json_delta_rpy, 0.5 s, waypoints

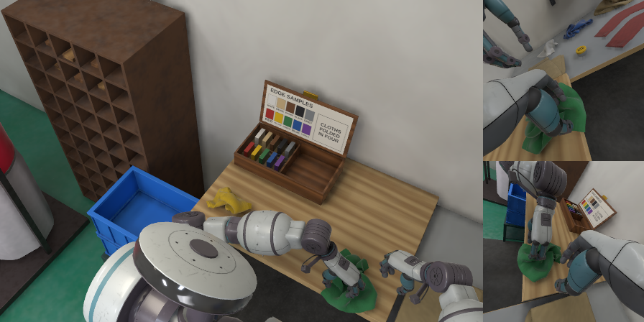R 576 -357 170, 1 1 -100, 54 84 1, 42, tips 21 27 154, 30 90 155, 6 89 154. L 530 -214 45, -1 2 -100, -15 99 2, 50, tips 21 -23 153, 30 -93 154, 6 -93 154. Base. Camera -220 -305 1524, 54 34 -77, 52 -85 -1

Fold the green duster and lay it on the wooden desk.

{"right": {"position": {"x": 10.5, "y": -12.9, "z": 26.9}, "rotation": {"roll": -0.2, "pitch": 0.2, "yaw": 4.3}, "thumb": {"thumb_x": 0.2, "thumb_y": -0.1, "thumb_z": 0.0}, "index": {"index_x": 0.0, "index_y": 0.1, "index_z": 0.0}, "middle": {"middle_x": 0.0, "middle_y": -0.2, "middle_z": 0.0}}, "left": {"position": {"x": 0.2, "y": -0.6, "z": -20.0}, "rotation": {"roll": 0.0, "pitch": 0.0, "yaw": 0.1}, "thumb": {"thumb_x": 0.2, "thumb_y": -0.2, "thumb_z": 0.0}, "index": {"index_x": 0.0, "index_y": -0.1, "index_z": 0.0}, "middle": {"middle_x": 0.0, "middle_y": -0.1, "middle_z": 0.0}}, "base": {"forward": 0.1, "left": 0.1, "turn_left": 0.0}}
